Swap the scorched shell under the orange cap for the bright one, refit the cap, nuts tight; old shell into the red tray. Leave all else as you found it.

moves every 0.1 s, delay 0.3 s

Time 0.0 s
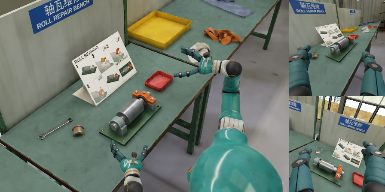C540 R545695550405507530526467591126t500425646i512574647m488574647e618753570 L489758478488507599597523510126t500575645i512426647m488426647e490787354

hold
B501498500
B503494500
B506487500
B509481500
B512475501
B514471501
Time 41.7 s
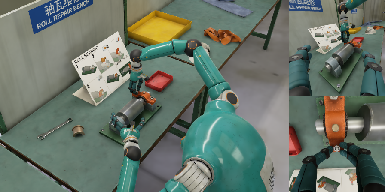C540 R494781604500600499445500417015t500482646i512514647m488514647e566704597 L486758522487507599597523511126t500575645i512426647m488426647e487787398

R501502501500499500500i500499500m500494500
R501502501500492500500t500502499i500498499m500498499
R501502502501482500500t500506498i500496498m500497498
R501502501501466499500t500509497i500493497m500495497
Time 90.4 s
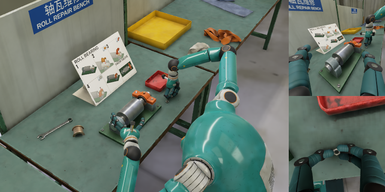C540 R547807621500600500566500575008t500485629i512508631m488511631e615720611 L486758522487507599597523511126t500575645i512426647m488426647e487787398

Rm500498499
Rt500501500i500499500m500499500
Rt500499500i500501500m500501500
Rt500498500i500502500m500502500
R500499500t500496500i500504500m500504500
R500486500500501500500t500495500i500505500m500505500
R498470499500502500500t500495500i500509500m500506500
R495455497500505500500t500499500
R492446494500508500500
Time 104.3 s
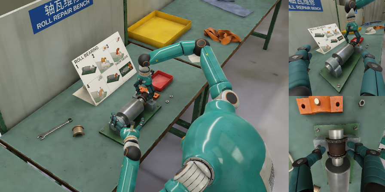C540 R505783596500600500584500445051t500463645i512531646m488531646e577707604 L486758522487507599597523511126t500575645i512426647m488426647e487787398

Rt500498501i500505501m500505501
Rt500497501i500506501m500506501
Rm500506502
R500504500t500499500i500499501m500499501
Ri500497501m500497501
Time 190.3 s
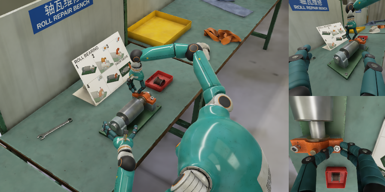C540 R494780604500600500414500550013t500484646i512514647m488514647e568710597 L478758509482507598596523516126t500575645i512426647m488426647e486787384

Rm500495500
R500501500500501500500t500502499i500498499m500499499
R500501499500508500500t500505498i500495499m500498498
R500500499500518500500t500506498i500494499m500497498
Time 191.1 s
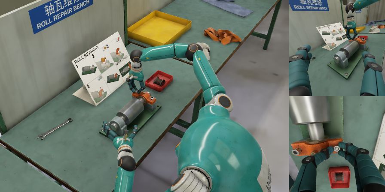C540 R494780604500600500425500566009t500484645i512511646m488510646e567710597 L478758509482507598596523516126t500575645i512426647m488426647e486787384

R500501500500556500500
R500501500500557500500t500508497i500493497m500493497
R500501500500557500500t500506498i500494498m500495498e501498499
R500501500500557500500t500505498i500495498m500496498
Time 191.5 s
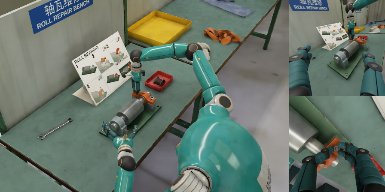C540 R494780604500600500496500600008t500485645i512510646m488509646e567709596 L478758509482507598596523516126t500575645i512426647m488426647e486787384

R500501500500557500500t500504499i500496499m500497499
R500501500500557500500
R500501500500556500500e500497498
R500501500500556500500
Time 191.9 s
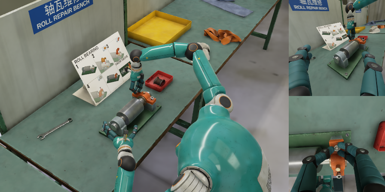C540 R494780604500600500573500569007t500485645i512510646m488508646e566708596 L478758509482507598596523516126t500575645i512426647m488426647e486787384

R500501500500557500500
R500501500500557500500e499498499
R500501500500557500500
R500501500500557500500
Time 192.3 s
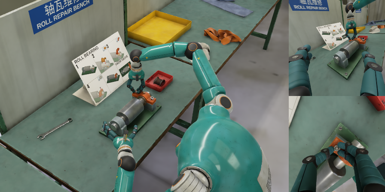C540 R494780604500600500600500492007t500485645i512510646m488508646e566706594 L478758509482507598596523516126t500575645i512426647m488426647e486787384

R500501500500557500500
R500501500500557500500e499497498
R500501500500557500500
R500502500500557500500
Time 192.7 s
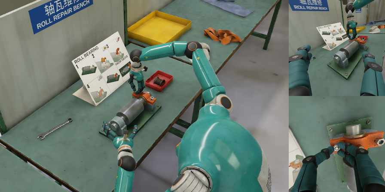C540 R494780604500600500560500420007t500485645i512509646m488508646e566704593 L478758509482507598596523516126t500575645i512426647m488426647e486787384

R500502500500557500500
R500502500500557500500
R500502500500557500500e499495496
R499502501500553500500
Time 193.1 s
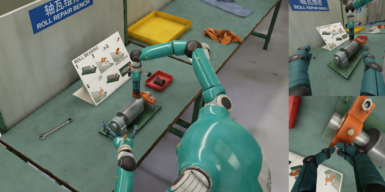C540 R494780604500600500480500402003t500487645i512507645m488507646e565702592 L478758509482507598596523516126t500575645i512426647m488426647e486787384

R499502501500533500500
R499502502500512500500t500502499i500501501m500495499
Rt500503499i500500501
hold
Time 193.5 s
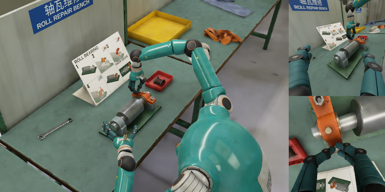C540 R494780603500600500417500445001t500488644i512504644m488509646e564699590 L478758508482507598596523516126t500575645i512426647m488426647e486787384

Rt500504499i500500499m500494498
Rt500501500i500504500m500498499
R500501502500498500500t500495501i500510501m500504500
R501493502500491500500t500492502i500514502m500509500
R502483500500481500500t500491502m500509500
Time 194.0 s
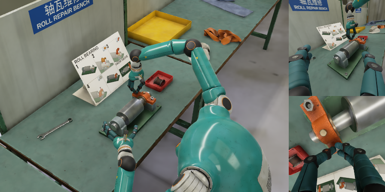C540 R494780603500600500414500449000t500490643i512503644m488508646e564699590 L478758508482507598596523516126t500575645i512426647m488426647e486787384

R504482497500466501500
R507488495500454500500m500503501
R508493495500448500500e512506508
R507495495500446500500e511507508
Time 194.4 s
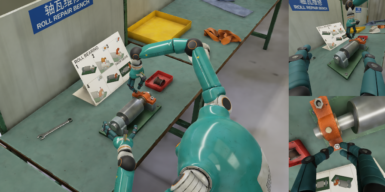C540 R495775603500600500432500426017t500482645i512516646m488517646e567699591 L478758509482507598596523516126t500575645i512426647m488426647e486787384

R508497496500446499500e510506507
R507497496500446499500e508505505
R507498495500447500500
R507499495500447500500
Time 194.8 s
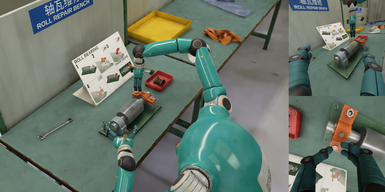C540 R498772601500600500504500400019t500481645i512517646m488518647e571701594 L478758509482507598596523516126t500575645i512426647m488426647e486787384

R507498495500446500500
R507499495500446500500
R508500495500446500500
R508500495500446499500
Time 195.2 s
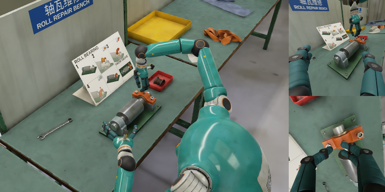C540 R501771599500600500574500433019t500481645i512517646m488518647e575703596 L478758509482507598596523516126t500575645i512426647m488426647e485787384

R507500495500446500500e507507505
R507500496500447500500e508507505
R508501496500447500500e507505504
R507500495500446500500e507504503
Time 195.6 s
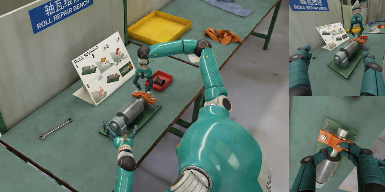C540 R504771596500600500600500508019t500481645i512517646m488518647e579705598 L478758509482507598596523516126t500575645i512426647m488426647e486787384

R507500495500446500500e507504503
R507500495500446500500e507504503
R507501495500446499500e507504503
R508501495500446499500
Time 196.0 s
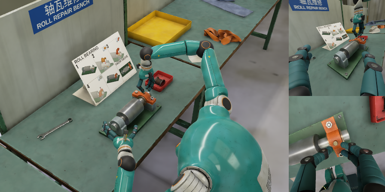C540 R508771594500600500564500577019t500481645i512517646m488518647e582707599 L478758509482507598596523516126t500575645i512426647m488426647e486787384

R508501495500446500500
R507500495500447500500
R507500496500447500500
R507500496500446500500
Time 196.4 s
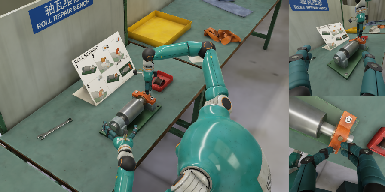C540 R511772592500600500489500599019t500481645i512517646m488518647e585709600 L478758509482507598596523516126t500575645i512426647m488426647e486787384

R507501495500446500500
R507501495500447499500
R507501496500451499500
R506500496500458500500
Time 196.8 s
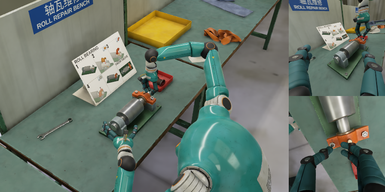C540 R514772590499600500421500562019t500481645i512517646m488518647e588710601 L478758509482507598596523516126t500575645i512426647m488426647e486787384

R504500497500474500500
R501500499500490500500
hold
hold
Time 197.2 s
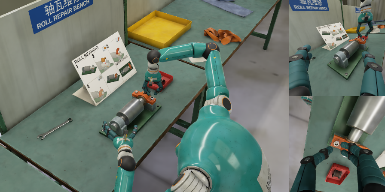C540 R516772589500600500400500507019t500481645i512517646m488518647e590711602 L478758509482507598596523516126t500575645i512426647m488426647e486787384

hold
R500510500500496500500
R500519500500492500500
R500520500500494500500
R500515500
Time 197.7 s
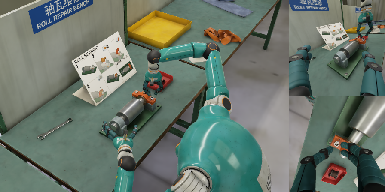C540 R516772589499600500400499505019t500481645i512517646m488518647e590711602 L478758509482507598596523516126t500575645i512426647m488426647e486787384

R500508500
R500503500500500500500
hold
R500500500
